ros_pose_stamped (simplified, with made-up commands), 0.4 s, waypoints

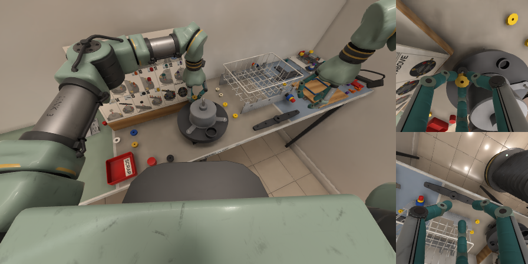R 440 -431 211, 1 0 -100, -23 97 0, 45, tips 0 -30 147, 26 15 146, -26 15 146. L 567 -6 118, 0 1 -100, 7 -100 -1, 21, tips 0 18 146, 16 -10 146, -17 -10 146. Base. Camera 96 -5 557, 53 -2 -85, -4 -100 0
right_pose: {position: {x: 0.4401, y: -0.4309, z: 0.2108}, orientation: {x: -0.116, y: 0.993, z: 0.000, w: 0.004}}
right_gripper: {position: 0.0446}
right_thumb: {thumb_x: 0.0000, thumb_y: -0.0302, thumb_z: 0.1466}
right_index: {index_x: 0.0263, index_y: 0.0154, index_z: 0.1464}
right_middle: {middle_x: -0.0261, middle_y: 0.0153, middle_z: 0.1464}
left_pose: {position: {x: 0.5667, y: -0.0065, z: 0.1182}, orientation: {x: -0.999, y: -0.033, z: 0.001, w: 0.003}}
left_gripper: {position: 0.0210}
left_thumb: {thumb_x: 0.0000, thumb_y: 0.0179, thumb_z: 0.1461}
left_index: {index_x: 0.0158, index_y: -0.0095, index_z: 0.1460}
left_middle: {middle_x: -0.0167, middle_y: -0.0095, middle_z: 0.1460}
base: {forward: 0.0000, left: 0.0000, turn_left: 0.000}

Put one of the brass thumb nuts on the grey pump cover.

right_pose: {position: {x: 0.4400, y: -0.4312, z: 0.2106}, orientation: {x: -0.116, y: 0.993, z: 0.000, w: 0.004}}
right_gripper: {position: 0.0447}
right_thumb: {thumb_x: 0.0000, thumb_y: -0.0303, thumb_z: 0.1466}
right_index: {index_x: 0.0264, index_y: 0.0154, index_z: 0.1463}
right_middle: {middle_x: -0.0262, middle_y: 0.0152, middle_z: 0.1464}
left_pose: {position: {x: 0.5661, y: -0.0076, z: 0.1151}, orientation: {x: -0.999, y: -0.033, z: 0.001, w: 0.003}}
left_gripper: {position: 0.0060}
left_thumb: {thumb_x: 0.0000, thumb_y: 0.0058, thumb_z: 0.1410}
left_index: {index_x: 0.0014, index_y: -0.0015, index_z: 0.1388}
left_middle: {middle_x: -0.0001, middle_y: -0.0003, middle_z: 0.1364}
